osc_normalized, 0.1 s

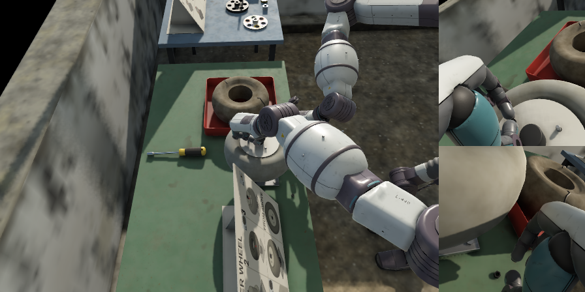R 635 -96 35, 8 11 -99, 77 -63 0, 6, tips 25 39 133, 26 77 135, 9 54 93. L 804 16 183, -7 -12 -99, -87 49 0, 0, tips 25 -46 134, 28 -70 136, 9 -56 79. Base. Camera 836 691 1043, 6 -60 -80, -100 -3 -4

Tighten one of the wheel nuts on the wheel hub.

[0.000, 0.000, 0.000, 0.000, 0.000, 0.000, 0.91, 0.000, 0.000, 0.000, 0.000, 0.000, 0.000, 0.000, 0.000, 0.000, -0.001, 0.002, -0.001, 0.000, 0.000, 0.000, 1.00, 0.000, 0.000, 0.000, 0.000, 0.000, 0.000, 0.000, 0.000, 0.000, 0.000, 0.000, 0.000]
